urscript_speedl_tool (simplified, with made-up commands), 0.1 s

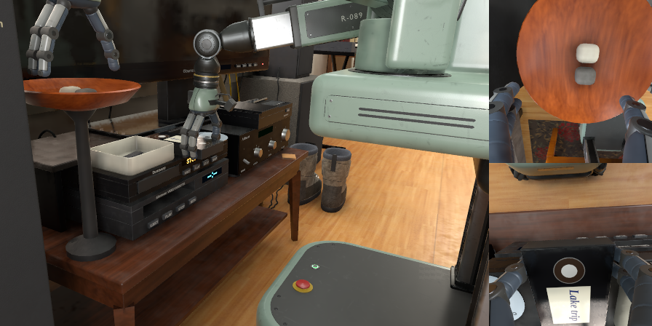R -92 260 929, -4 100 2, -46 0 -89, 97, tips 0 -59 146, 12 55 147, -12 55 147. L -267 52 656, 0 100 0, 46 0 89, 126, tips 0 75 145, 12 -74 147, -12 -74 147. Camera 417, 1 30 95, 100 -4 0

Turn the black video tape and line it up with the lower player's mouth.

right: speedl(in_tool([-0.004, -0.002, -0.065, -0.01, -0.13, 0.00]), a=5)
right: rq_move(88)
right: set_thumb([0.000, 0.000, 0.000])
right: set_index([0.000, 0.000, 0.000])
right: set_middle([0.000, 0.000, 0.000])
left: speedl(in_tool([0.000, 0.000, 0.000, 0.00, 0.00, 0.00]), a=5)
left: rq_move(0)
left: set_thumb([0.000, 0.000, 0.000])
left: set_index([0.000, 0.000, 0.000])
left: set_middle([0.000, 0.000, 0.000])
